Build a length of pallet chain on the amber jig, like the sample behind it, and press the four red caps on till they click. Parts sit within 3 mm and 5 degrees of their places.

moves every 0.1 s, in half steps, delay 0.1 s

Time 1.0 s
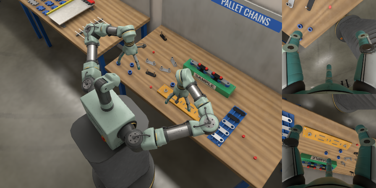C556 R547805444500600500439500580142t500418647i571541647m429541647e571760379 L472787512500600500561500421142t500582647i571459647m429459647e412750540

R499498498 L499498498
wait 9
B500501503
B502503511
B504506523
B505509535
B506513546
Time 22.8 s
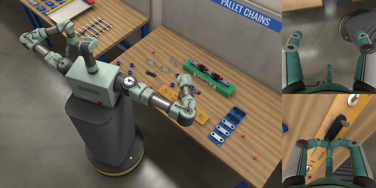C556 R565850469517599496434508426005t500489632i509505632m492506632e549779402 L364821572500600500593500464142t500582647i571459647m429459647e299771546

hold
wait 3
R501496498
R503498497
hold
hold
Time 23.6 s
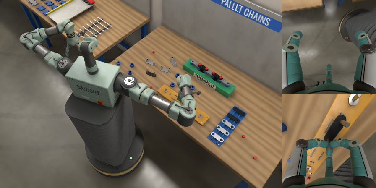C556 R565851469517599496434508425005t500489632i509505632m492506632e549779402 L364821572500600500593500464142t500582647i571459647m429459647e299771546

Rt500512491i477490479m521491481
hold
hold
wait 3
R499504498
R501510498
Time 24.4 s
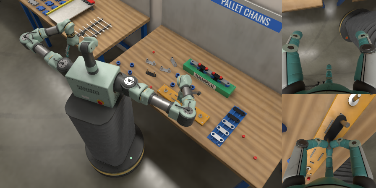C556 R565851469517599496434508425005t500489632i509505632m492506632e549779402 L364821572500600500593500464142t500582647i571459647m429459647e299771546

R501516498
R500512500
R498508499
R498504499
R496502499
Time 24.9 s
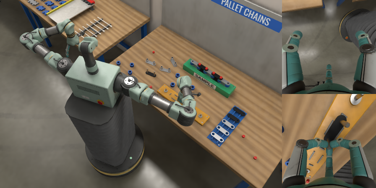C556 R565854469516599496434508426005t500489632i509506632m492506632e550779403 L364821572500600500593500464142t500582647i571459647m429459647e299771546

R494498498
R490498497e499506498
R490498497
R494498498500500506500
R500498500498500514500
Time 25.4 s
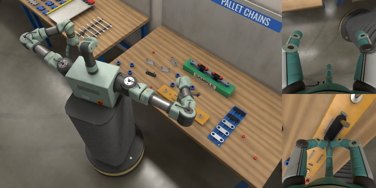C556 R564855469517599496434508425005t500489632i509506632m492506632e549780403 L364821572500600500593500464142t500582647i571459647m429459647e299771546

R504500499497500518500
R504500501494500519500
R506500500495500517500
R506500500496500515500
R504500499497500510500
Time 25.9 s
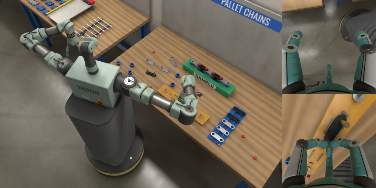C556 R565855469504600493433498425005t500489632i509506632m492506632e551780405 L364821572500600500593500464142t500582647i571459647m429459647e299771546

R500498500498500506500
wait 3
Rt500506496i487495491m512495492
R499496498t500499500i499500500m501500500
Rt500498500i501501500m499501500
Rt500497500i502501500m497502500
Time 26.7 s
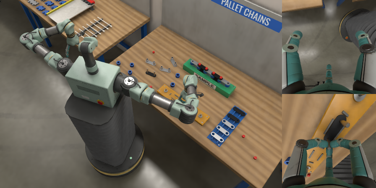C556 R566855469500600493434495425006t500488632i509506633m492506633e552780407 L364821572500600500593500464142t500582647i571459647m429459647e299771546

Rt500496499i503502499m497502499
R500496500t500492500i507504500m492504500
R500484500t500486502i513507500m487507500
R498470499i511506500
R493454504t500493501m492504500
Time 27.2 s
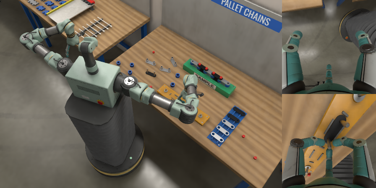C556 R566854469500600492434495425028t500477633i518511633m482511632e552780407 L364821572500600500593500464142t500582647i571459647m429459647e299771546

R483448514t500498499
R465452542502496501500i501500500
R445462567502494501500
R425472591502494501500
R417480599502494499500
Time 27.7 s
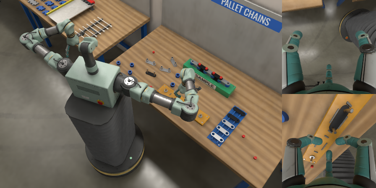C556 R559845477500600493435495424038t500473632i523514633m477514633e553779410 L364820572500600500593500464142t500582647i571459647m429459647e299771546

R414488602504494499500
R414492602504494501500
R414496602504494501500
R414496602504494501500e526490639 Le502500501
R413500604504492501500
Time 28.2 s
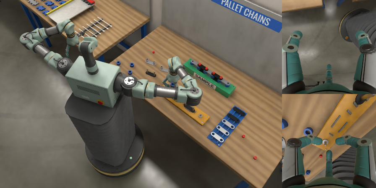C556 R541843500501600495439497421038t500473632i523513633m477514633e562778433 L364821572500600500593500464142t500582647i571459647m429459647e299771546

R415500604504492501500
R414504602504492501500
R414506602504494501500
R414508600504494501500
R416510602504494501500
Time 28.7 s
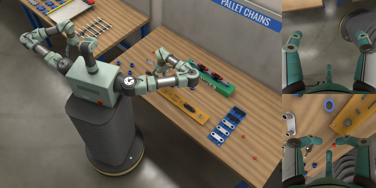C556 R522844523501600497443498418038t500473632i523513633m477514633e563777465 L363821572500600500593500464142t500582647i571459647m429459647e299771546

R416512602504494501500
R416514601504494501500
R423518592504494501500
R433520580504494501500
R452522557
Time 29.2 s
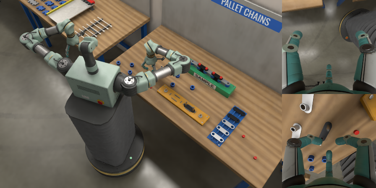C556 R504848545501600499447500415038t500473632i523513633m477514633e554780494 L363821572500600500593500464142t500582647i571459647m429459647e298771546

R469520535
R488512513
hold
R501500498
hold
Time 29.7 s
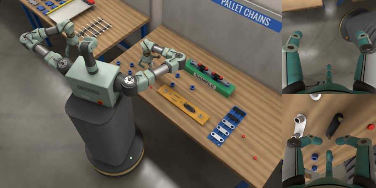C556 R498851551500600500448500415038t500473632i523513633m477514633e548783503 L363821572500600500593500464142t500582647i571459647m429459647e298771546

R501498498
hold
hold
hold
R503498497
hold
R503498497
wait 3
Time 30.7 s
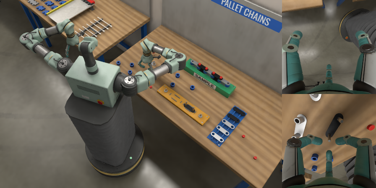C556 R498851551500600500448500415038t500473632i523513633m477514633e549783503 L363821572500600500593500464142t500582647i571459647m429459647e298771546

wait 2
R501506496500498500500t500506500i496497500m504497500e496496505
R499518496500496500500e497506503
R499534498i496498500m504497500e494516507
R499542498500496500500t500503500i495498500m504497500
R501542498t500502500i495498500m504498500
R501532498t500503500m504498500
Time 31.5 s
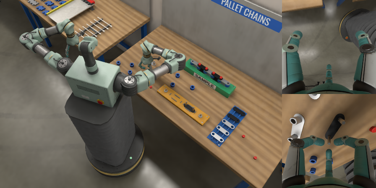C556 R498855551500600500450500414028t500478632i520511633m481511633e548785503 L363821572500600500593500464142t500582647i571459647m429459647e298771546

R501518498t500503500i496497500m505498500
Rt500504500i496497500m504498500
Rt500504500i496497500m504497500
Rt500504500i495497500m504497500
Rt500504500i495498500m504497500
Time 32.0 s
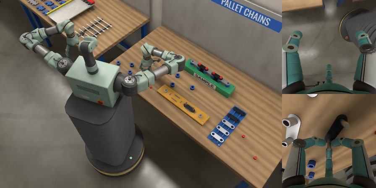C556 R498861551500600500450500413015t500483633i513507633m487508633e548788503 L363821572500600500593500464142t500582647i571459647m429459647e298771546

R501496496t500504500i495498500m505498500
R501486496t500505500i500500499m505498500
R505474491t500500499i499499499m501500499
R521464471502502499500t500505496i491495493m508495493
R539458445503506497500t500510491i483490485m515491485
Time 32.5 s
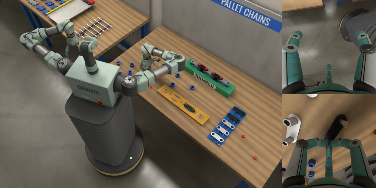C556 R498860551500600500450500413007t500488633i510506634m491506634e548787503 L363821572500600500593500464142t500582647i571459647m429459647e298771546

R557456419504510495500t500515488i479488480m519489481
R568458403502512494500t500514489i480489481
R575462395502512494500i481489483
R575466393502512494500t500514490
R575470393502512494500
